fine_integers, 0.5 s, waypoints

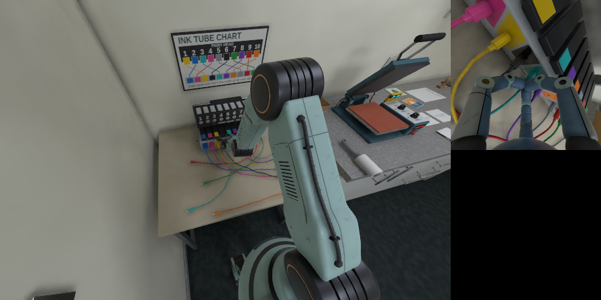R 583 17 894, 69 -4 -72, 30 -89 34, 0, tips 0 -9 133, 4 3 131, -8 6 134. Base. Head -14 52. Camera 43 191 1557, 60 -15 -78, -25 -97 0
58265,1734,89377,26579,6205,10573,44,0,-939,13318,434,275,13083,-830,583,13373,0,0,0,-2509,8993

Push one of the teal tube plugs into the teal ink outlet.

58010,1708,89378,26609,6120,10575,0,0,208,12472,-657,-310,12203,772,-408,11956,-87,50,0,-2514,8990
